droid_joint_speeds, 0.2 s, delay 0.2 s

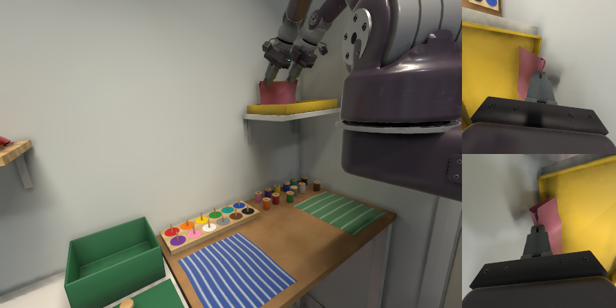R joints 5 17 7 94 7 26 -102, 589 -226 1307, 58 0 -81, -81 -1 -58, 3. L joints -35 33 7 68 -28 45 -39, 587 -91 1301, 57 0 -82, 82 0 57, 3. Torso joints 884. Base. Camera -58 519 1246, 81 -52 -25, -55 -83 -7

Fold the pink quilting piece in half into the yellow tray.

[0.01, -0.13, 0.10, 0.23, 0.09, -0.19, -0.11, 0.95, -0.07, -0.16, 0.13, 0.24, -0.15, -0.14, 0.24, 0.95, 0.000, 0.000, 0.000, 0.00]
